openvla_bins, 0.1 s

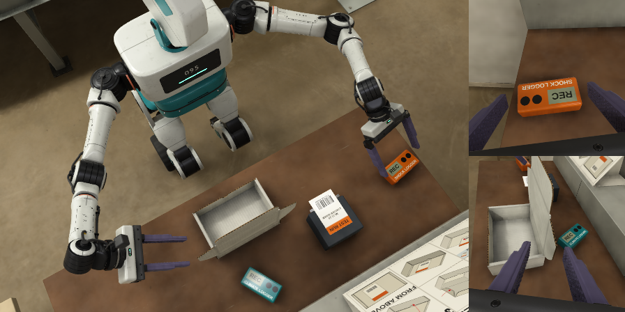R -133 245 1117, 81 9 58, 16 92 -35, 53. L 502 8 1328, 49 74 45, -76 62 -19, 128. Base. Camera 1330, -5 -35 -93

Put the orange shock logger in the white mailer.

128 128 128 128 128 128 105 130 132 132 128 128 128 255 128 128 128
